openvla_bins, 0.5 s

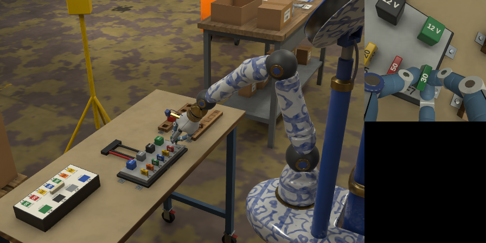R -27 67 1795, -45 58 68, 52 -45 73, 3, tips 0 -14 145, 6 5 144, -3 5 144. Base. Camera 1023, -3 -86 -50

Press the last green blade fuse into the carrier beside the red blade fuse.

129 130 129 126 132 130 56 128 128 128 128 128 128 128 128 128 128 128 128
